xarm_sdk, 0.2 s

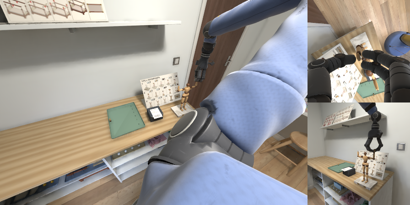R 232 -920 317, 4 6 -100, -47 88 3, 12, tips 0 -18 159, 15 17 160, -15 16 160. Base. Head -56 40. Camera 98 -81 725, 43 -63 -64, -83 -56 0
arm.set_servo_cartesian([232.2, -919.7, 317.4, 178.2, 3.6, -151.8])
arm.set_gripper_position(69)
arm.move_thumb(0.0, -18.2, 158.9)
arm.move_index(15.2, 16.9, 160.2)
arm.move_middle(-15.2, 16.5, 160.0)
base.move(0.0, 0.0, 0.0)
head.move(-56.2, 39.8)

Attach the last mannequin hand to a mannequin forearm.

arm.set_servo_cartesian([234.5, -917.2, 334.5, 178.2, 3.6, -151.8])
arm.set_gripper_position(68)
arm.move_thumb(0.0, -18.1, 159.0)
arm.move_index(15.2, 17.0, 160.1)
arm.move_middle(-15.2, 16.4, 160.0)
head.move(-56.1, 39.8)
